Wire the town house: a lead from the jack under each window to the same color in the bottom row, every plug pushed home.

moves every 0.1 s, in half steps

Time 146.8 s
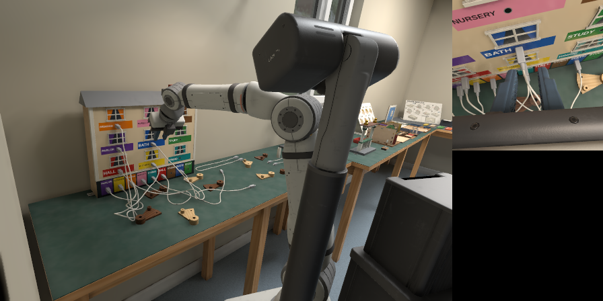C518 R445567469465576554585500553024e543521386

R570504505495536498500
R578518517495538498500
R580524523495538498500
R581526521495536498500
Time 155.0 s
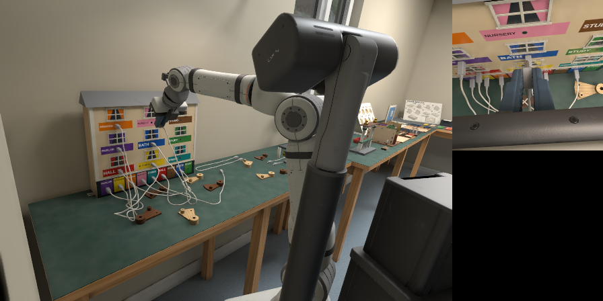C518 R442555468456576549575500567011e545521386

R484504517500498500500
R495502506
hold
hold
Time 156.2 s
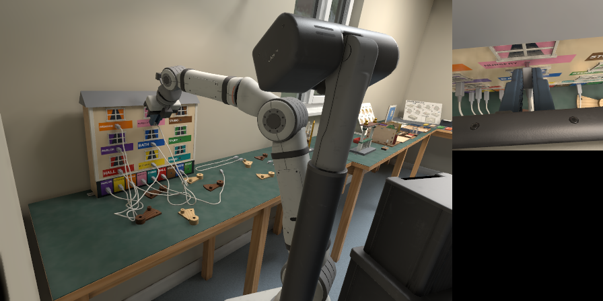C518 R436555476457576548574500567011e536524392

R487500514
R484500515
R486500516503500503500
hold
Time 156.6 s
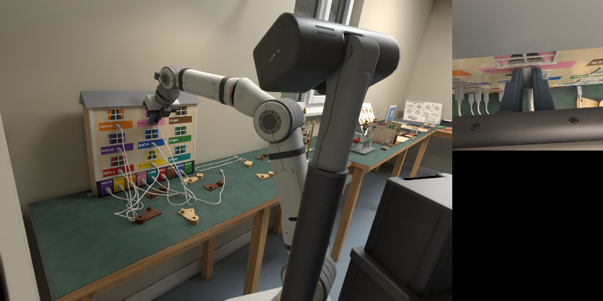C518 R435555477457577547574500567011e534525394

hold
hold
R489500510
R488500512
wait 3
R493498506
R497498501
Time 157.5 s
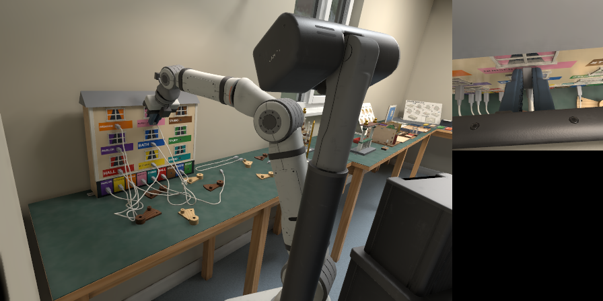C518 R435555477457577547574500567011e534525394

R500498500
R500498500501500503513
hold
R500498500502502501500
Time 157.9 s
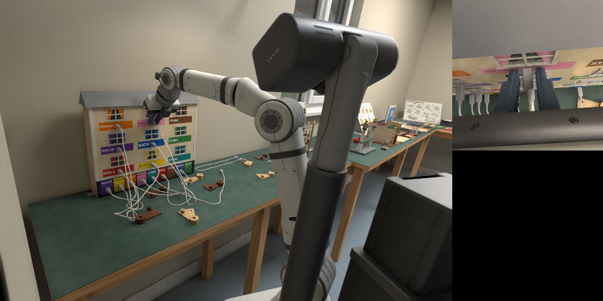C518 R435555477456576548574501567023e535524394

hold
R502498496
R509484489
R522468475
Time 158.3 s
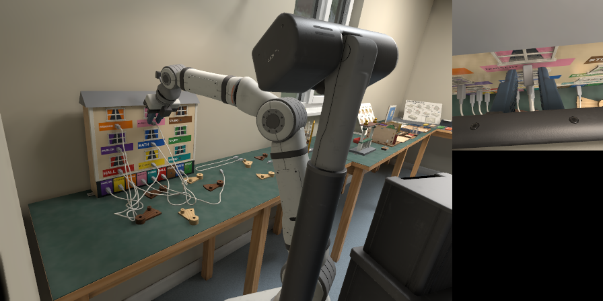C518 R436553475456576549574500567024e536524393

R539456458497504497500
R550460443494508495500
R550492428492512494500
R548530418490516493500
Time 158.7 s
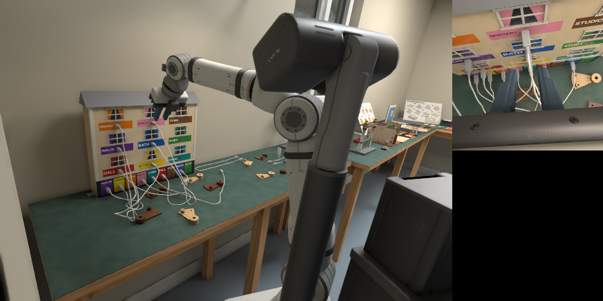C518 R446548462462579548579500561024e544521385

R541556418490516493500
R535566422490516493500
R526568428490512493500
R517568438492508494500
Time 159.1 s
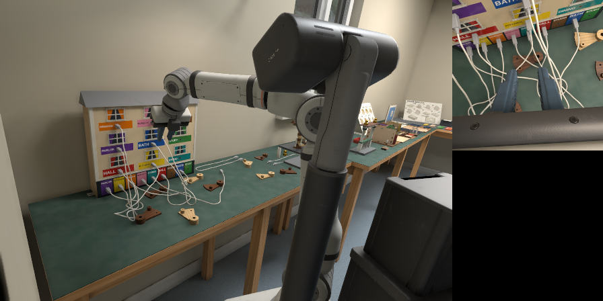C518 R453562446471584546585500553024e553519378

R512568448494506495500
R508568453495504498500
R503556464495502498500
R501538474
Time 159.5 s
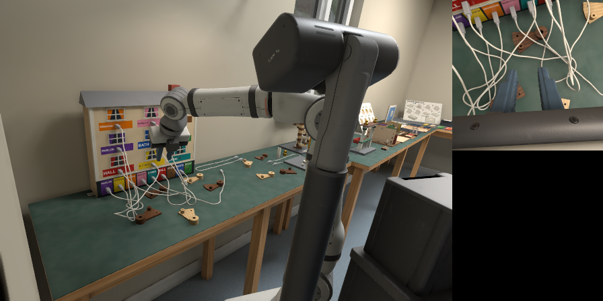C518 R455575436474586544586500551024e556518375

R499522488
hold
hold
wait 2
B500500496
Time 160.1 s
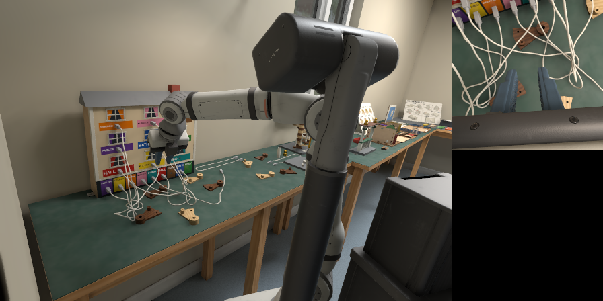C518 R455577436474586544586500551024e556518375

B500500488
B500500476
B500500463
R502500501 B500500452
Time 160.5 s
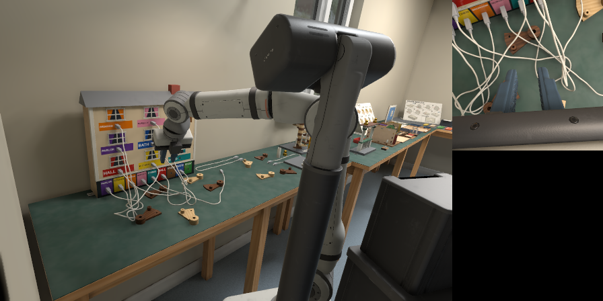C518 R459577441476586545589500547024e557518376

B499500441
R501500503 B499500430
B499500420
B500500410
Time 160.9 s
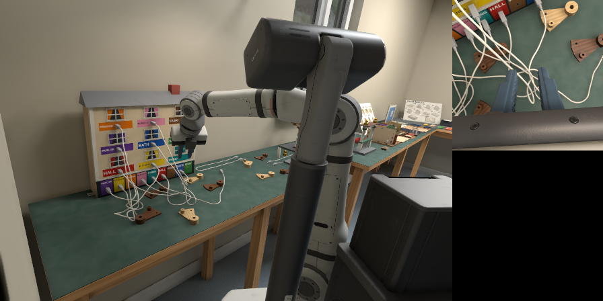C518 R472577456483586548594500533024e559518377

R502500501 B500500401
B500500394
B499500388
R500500500 B499500383
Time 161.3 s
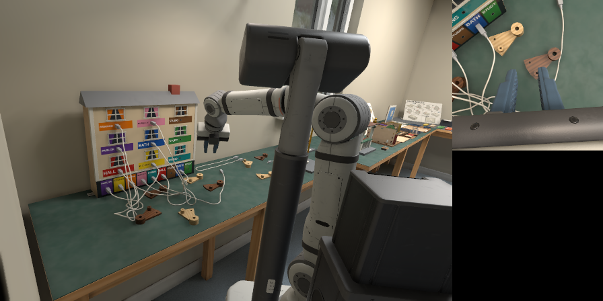C518 R494577474493586550599500513024e563518378

B499499380
B499499377
B500498377
B500499381
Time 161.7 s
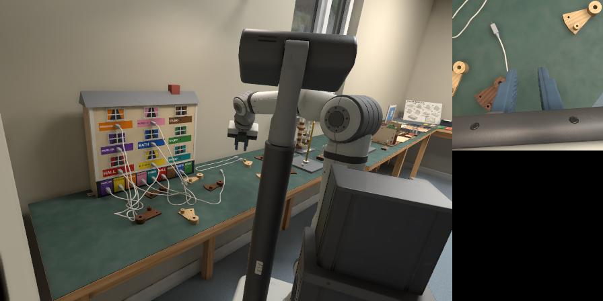C518 R525577489506586550599500488024e568518379

B500498384
B500497388
B498499392
B500496400
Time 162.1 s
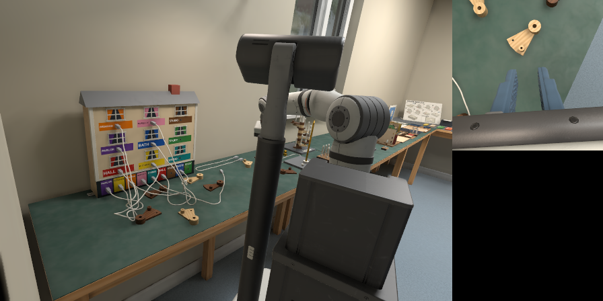C518 R556577495517586548594500466024e573518379

B500496407
B500496415
B500495426
R498500501 B499496436
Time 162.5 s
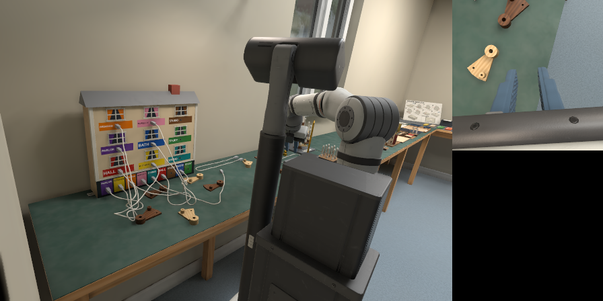C518 R578577496525586544587500451024e576518378

B499495448
R500500500 B499495459
B499495471
B501494482
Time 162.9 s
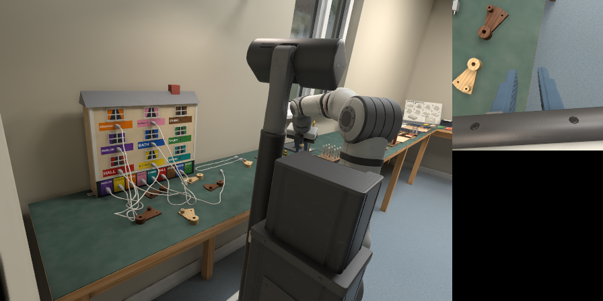C518 R588577495528586542583500445024e578518377

R497500500 B507494488
B517494493
B526495500
B534496508
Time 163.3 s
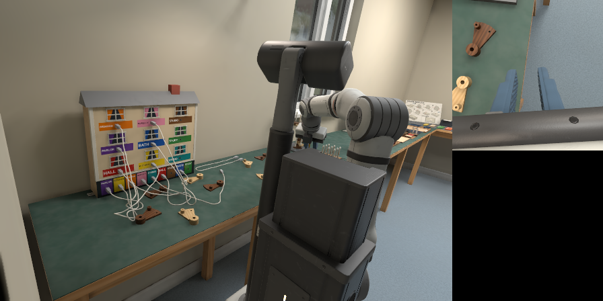C518 R600577499530586541581500441024e584518381

B541497512
B547497513
B552498513
B555499513
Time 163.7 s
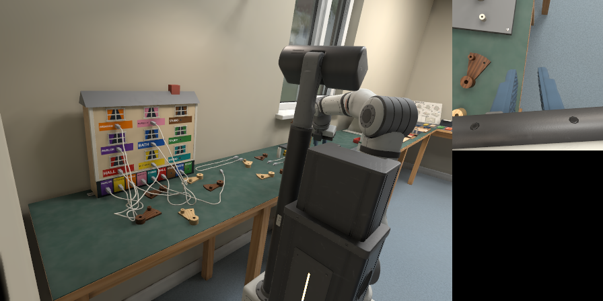C518 R615577513530586541581500441024e598518394

B556499513
B555500513
B553500512
B549500512
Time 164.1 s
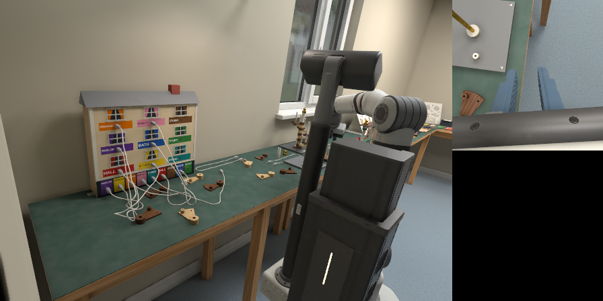C518 R633577529530586541581500441024e616518410

B544501512
B538501512
B530501512
B521502512
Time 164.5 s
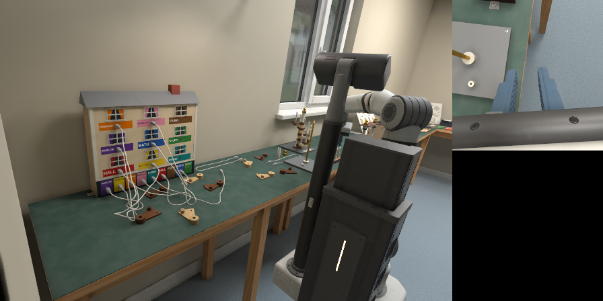C518 R644577539529586541581500442024e628518421

B512502512
B505502511
B501502515
B500503524
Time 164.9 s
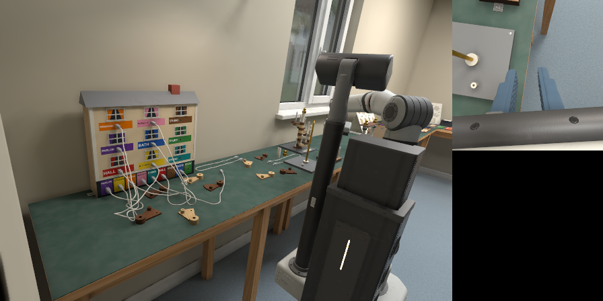C518 R642577540529586542582500443024e631518423

R498500501 B500503535
B500503548
R497500500 B500503560
R497500500 B500503572
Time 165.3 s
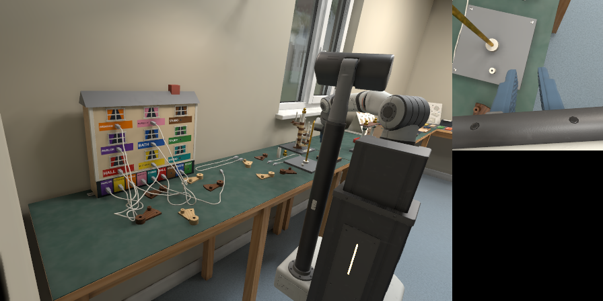C518 R628577542524586545588500452024e629518424

R497500500500498500500 B500503583
R498500501 B501503591
B501504600
B501503605
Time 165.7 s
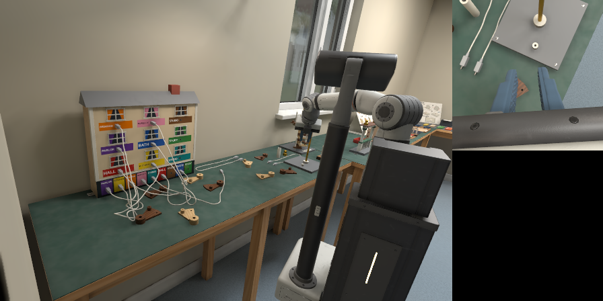C518 R601577541515586548596500471024e625518425

B501504609
R498500501 B501505609
B500504611
B501506610
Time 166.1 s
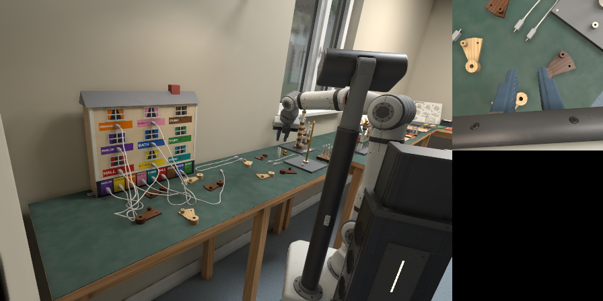C518 R569577532503586551600500495024e621518426

B501505605
B500504601
B503507595
B503504581
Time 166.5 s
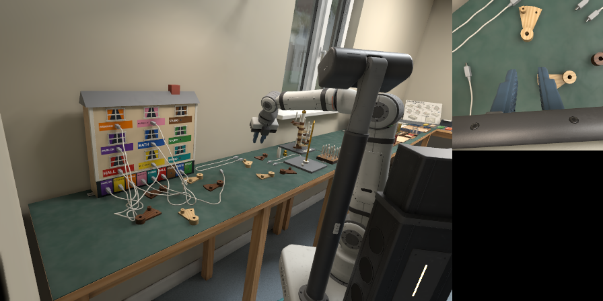C518 R542578518492586550599500517024e616518426

R508496498 B500503569
B500505559
B499504550
B500505540
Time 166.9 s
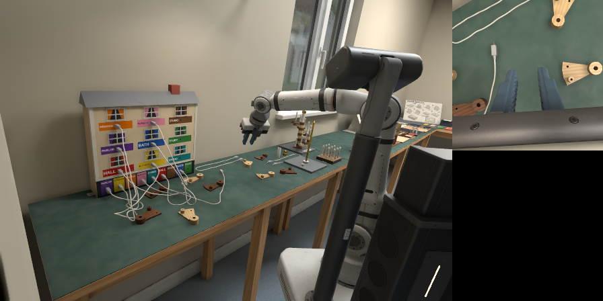C518 R530577508485586549596500529024e614518425

B500505528
R502500502
R504500503500502500500
hold
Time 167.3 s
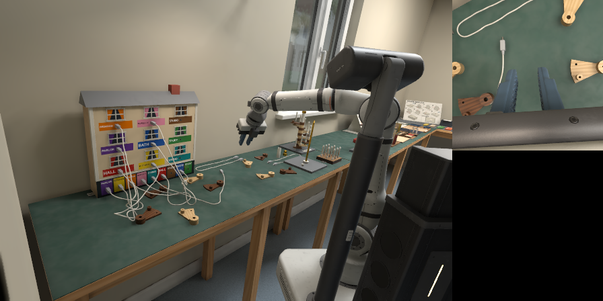C518 R527577506484586548595500531024e613518425

hold
B500500500
E510500
E536500
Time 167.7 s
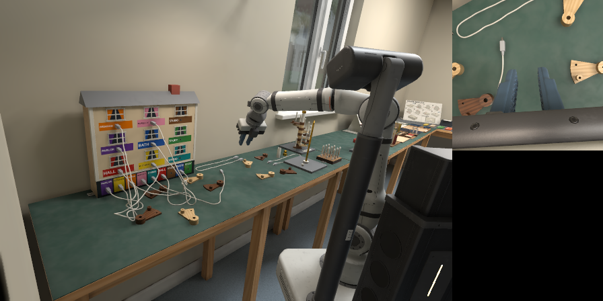C518 R526577506484586548595500531024e613518425

E568500
E596500
E605500
E594500
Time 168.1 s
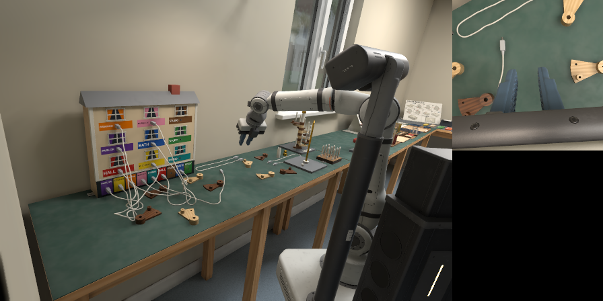C518 R527577506484586548595500531024e613518425

E564500
hold
hold
hold
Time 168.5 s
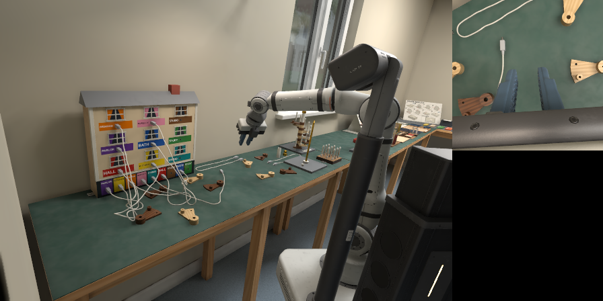C518 R527577506484586548595500531024e613518425

hold
hold
hold
R485506513496496499500
R465516527491494497500
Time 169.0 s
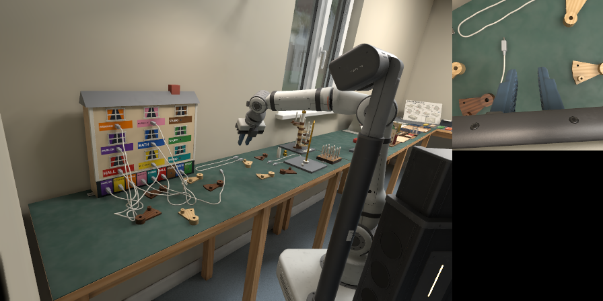C518 R524578508484587546595500533024e611518426

R448538538491496497500
R441554543
R437566547
R439572547499500499500
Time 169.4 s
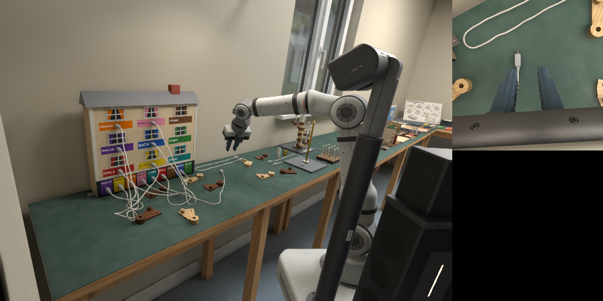C518 R512590517485589543594500534024e597522436

R452574537
R466574526497498500500
R483560511
R493546504
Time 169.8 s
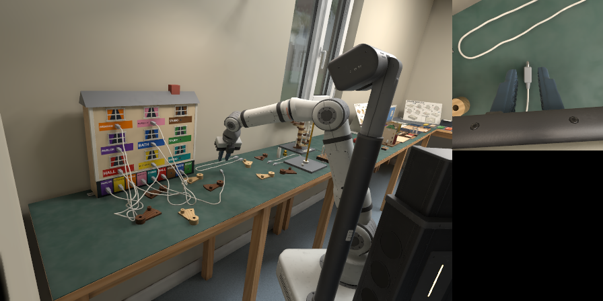C518 R505605522485590541594500534024e587526444

R499524499
hold
hold
hold
R500506500504500501500
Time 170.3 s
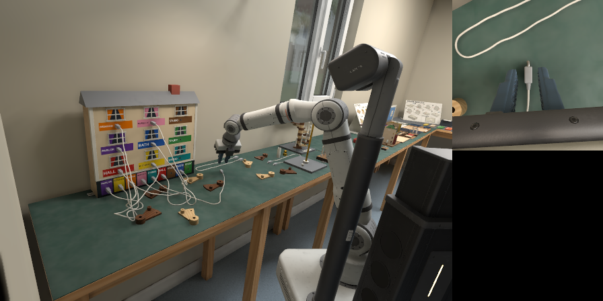C518 R505607522485590542594500534024e586527445

R500512500510502504500
R499520501517506506500
R500526500523508508500
R499528499523508508500
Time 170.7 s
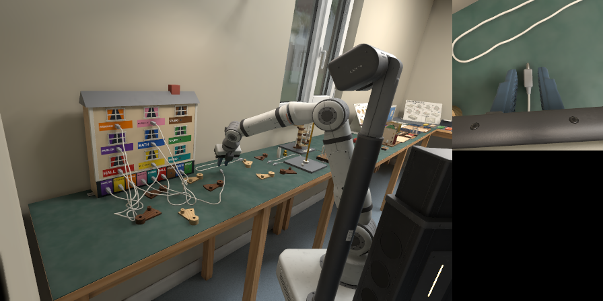C518 R505611522483584552595500531024e587526443

R500524497520506506500
R499522499513504504500
R499520499506502503500
R500520500504500501500
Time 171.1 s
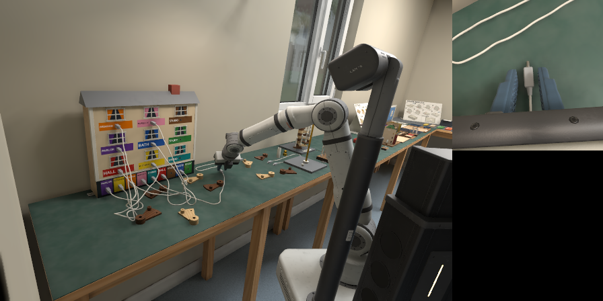C518 R505616521482577561596500528024e585526442

R500518500
R500510500
R500504500
hold
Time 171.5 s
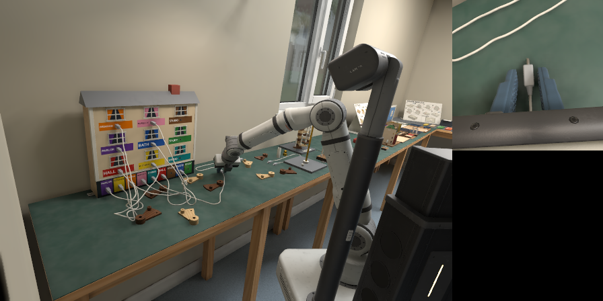C518 R505619521482576562596500528024e584527442

R500500500500500500476
hold
hold
hold
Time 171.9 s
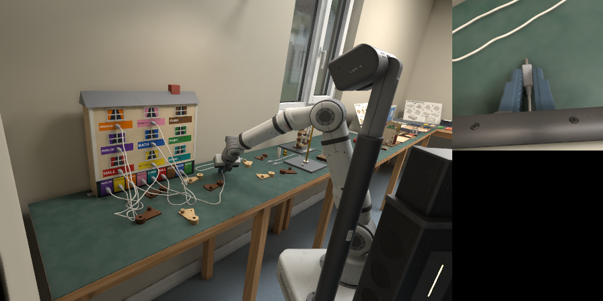C518 R505619521482576562596500528011e584527443

hold
hold
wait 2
R501478493
R498456484499498499500
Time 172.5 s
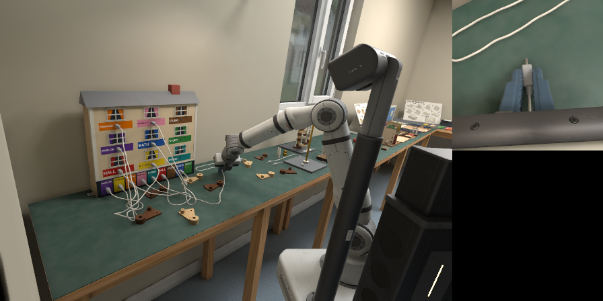C518 R505616520482576562596500528011e585526442

R481438476496492499500
R462430471496484499500
R453418471496476499500
R453410471497470500500
